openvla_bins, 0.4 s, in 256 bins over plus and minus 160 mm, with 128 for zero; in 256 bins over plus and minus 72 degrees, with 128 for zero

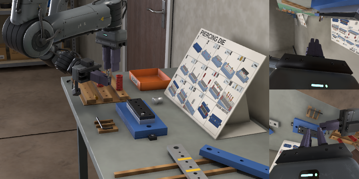R -74 -75 1315, -1 94 35, -73 -25 64, 23. L -94 -29 1364, 74 33 -59, 67 -25 70, 3. Base. Camera 605, 1 -94 -35

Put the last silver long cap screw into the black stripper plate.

118 121 141 128 128 128 63 125 127 126 126 130 128 0 128 128 128
